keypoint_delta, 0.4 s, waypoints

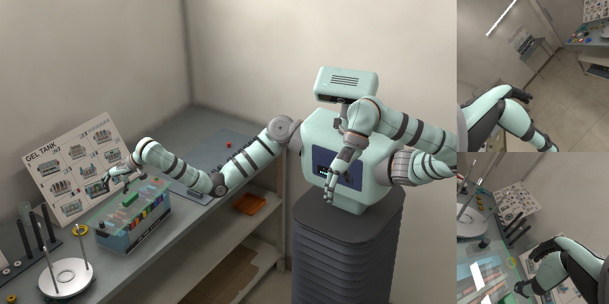R -440 1132 1560, -22 98 1, -97 -22 7, 47, tips 13 8 104, 17 65 105, 3 70 105. L 238 851 1144, 0 100 0, 62 0 78, 81, tips 13 10 103, 18 -89 104, 3 -90 105. Base. Camera 2203, -2 54 84, 100 4 0

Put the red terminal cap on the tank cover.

R549515607487496503519504517t500509500i500494500m500491500 L500500500500500500500500500 B500500500
